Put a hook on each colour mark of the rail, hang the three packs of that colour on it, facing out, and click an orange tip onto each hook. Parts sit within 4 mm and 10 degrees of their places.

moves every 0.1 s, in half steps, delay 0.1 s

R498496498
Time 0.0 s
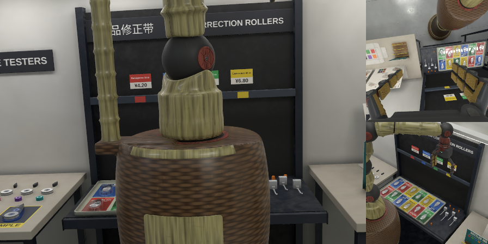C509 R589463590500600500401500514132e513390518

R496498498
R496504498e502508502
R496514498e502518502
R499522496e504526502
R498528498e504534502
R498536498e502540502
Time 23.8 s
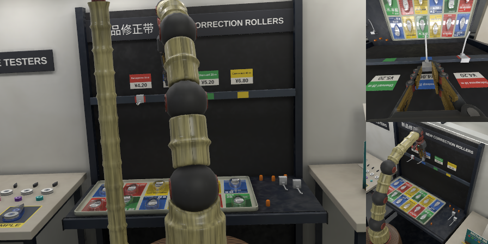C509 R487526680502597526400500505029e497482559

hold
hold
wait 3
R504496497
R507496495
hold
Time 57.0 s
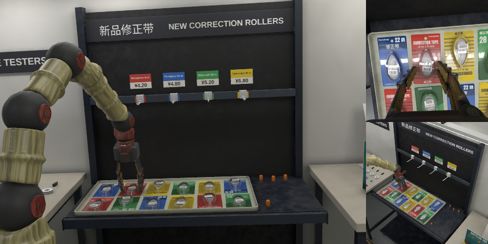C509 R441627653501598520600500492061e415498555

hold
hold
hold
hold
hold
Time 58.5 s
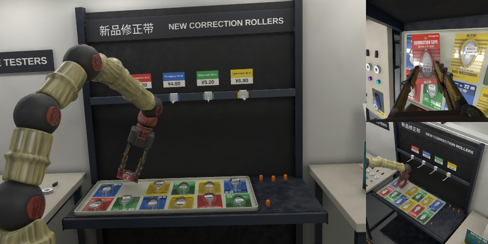C509 R441610650456589512590543510045e429502557

R506460483552494565500
R506464483564506554500
R508466485569516545500
R510468485572526533500
R510472487574534523500
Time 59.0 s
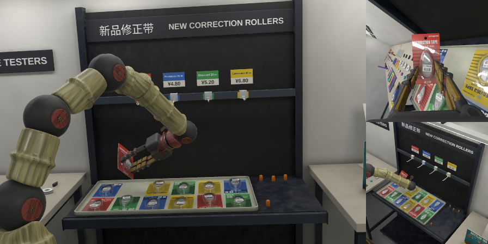C509 R443601646420542542558570542045e445508551

R511472489571544511500
R511474491566552502500
R511474491562556492500
R511476493554560485500
R511474495547564478500
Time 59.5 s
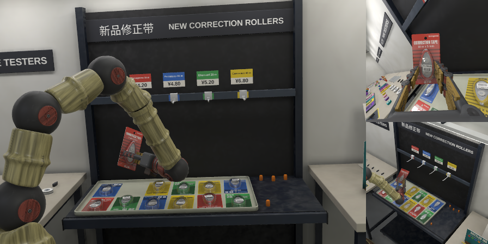C509 R447594644442498582573544553045e445510543

R510474497540566473500
R510474499530564469500
R510476503522558470500
R507476505515548476500
R505478509510538481500
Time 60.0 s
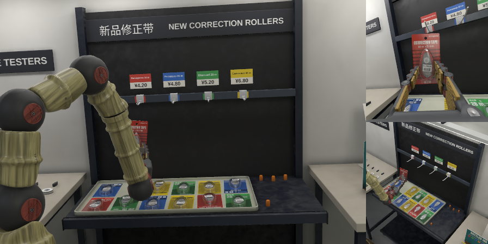C509 R450588644489476597599510513045e432508542

R502476514505524489500
R502474518503510494500
R500478516
R501488510
hold
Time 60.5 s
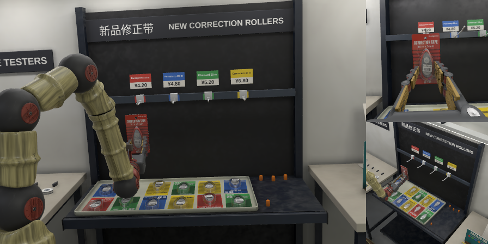C509 R451583648505472596600500495045e426507543

hold
hold
hold
R500480498
R500464500500502500500
R500448502
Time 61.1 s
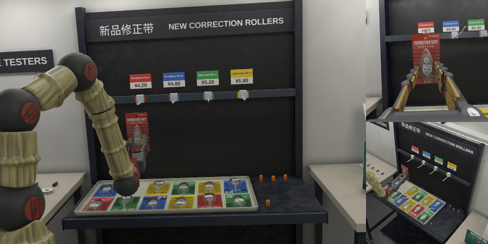C509 R451581648505472596600500495045e425506543

R498448504
R499454512
R500466520498500500500
R501482522
R502490516
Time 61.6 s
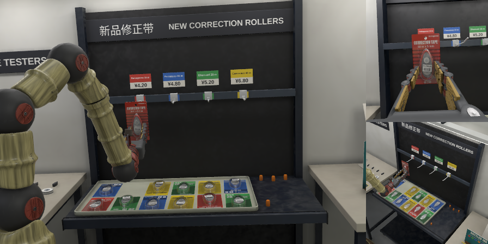C509 R451571652506473596600500494045e421500538

R501498512
R501496510
R501498510
R501498510
R501500512
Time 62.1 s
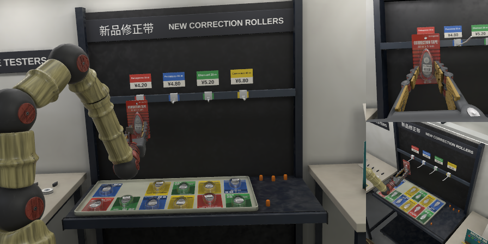C509 R452571656506473596600500494045e421500540

R500502514
R500504516
R500502518
R498500514
R499500508
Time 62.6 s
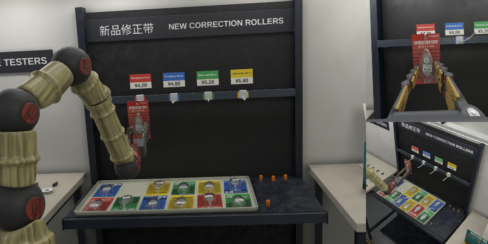C509 R452572660505473596600500494045e422502543

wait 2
R500496498
hold
R500496502
R501496510
R500496520
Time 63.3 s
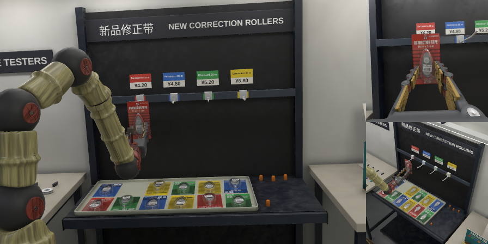C509 R452573661506473596600500494045e422503544

R501496528502500500500
R502496532
R502496531
R501494524
R498496514
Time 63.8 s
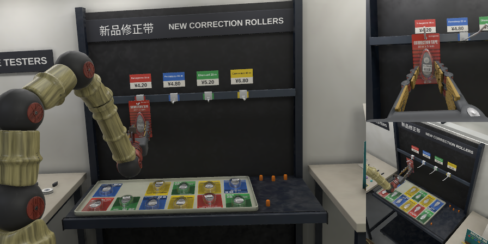C509 R453573669506472596600500494045e423505548

R499496506
R500498502
R500500500500500500516
hold
hold
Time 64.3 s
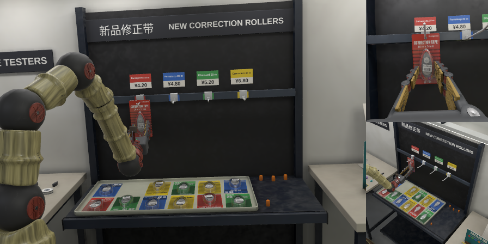C509 R453573671506472596600500494045e423506550

hold
hold
hold
R499498494
R499500480
